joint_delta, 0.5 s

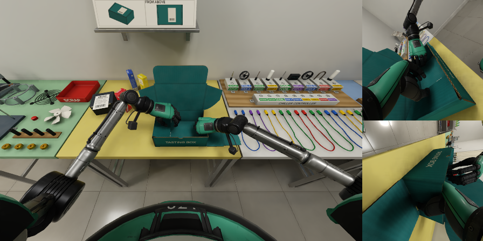R joints 30 49 -54 107 57 -36 -67, 478 -106 870, 65 -1 -76, -9 99 -9, 0, tips 14 39 124, 19 52 126, 4 50 123, -12 46 121, -27 48 109. L joints 25 23 -26 100 67 -78 -61, 452 49 933, 16 -16 -97, 1 99 -16, 29, tips 15 -23 125, 21 -68 126, 4 -68 125, -13 -68 122, -28 -70 109. Torso joints 341. Base. Head 0 48. Camera 93 -1 1393, 64 0 -77, 0 -100 0

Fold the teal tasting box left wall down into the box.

R499493492486506499493500t505531485i500481492m500495498r500498499l500500500 L509506509510511486510504t501501500i500497500m500497500r500497500l500496500 B500500500
